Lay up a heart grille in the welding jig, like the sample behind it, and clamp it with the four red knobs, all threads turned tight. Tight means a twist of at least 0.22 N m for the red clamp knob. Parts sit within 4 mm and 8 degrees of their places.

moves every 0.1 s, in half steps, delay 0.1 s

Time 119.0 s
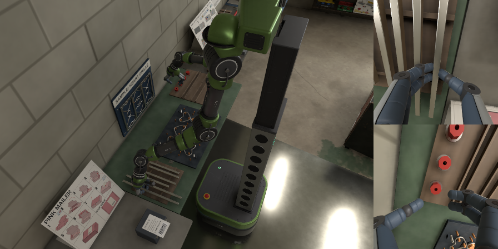C550 R468836626506600500600494497042t500470629i512529631m488529631e547749577 L429846428504600508458508409006t500512645i512489646m488489647e511753455

Lt500475486i500522489m500522489
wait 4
L502498499
hold
hold
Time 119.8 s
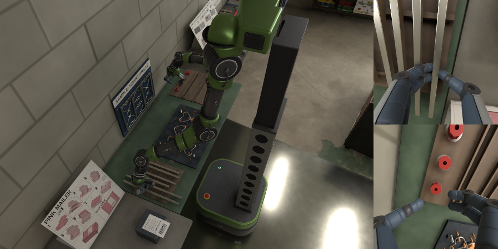C550 R468836626506600500600494497042t500470629i512529631m488529631e547749577 L429846428504600507458508409005t500511644i512489646m488489647e511753455

hold
L503492501
L503482503499502503500
L511464510499506503500
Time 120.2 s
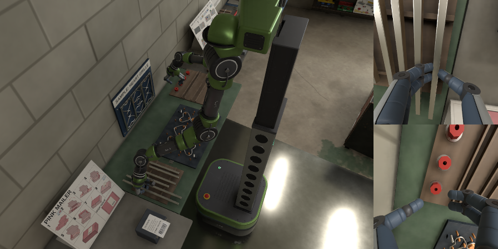C550 R468836626506600500600494497042t500470629i512529631m488529631e547749577 L429845428503600508458508409005t500511644i512489646m488489646e511753455

L522452523500512500500
L542450544499522498500
L561460566499532498500
L581478590499542498500
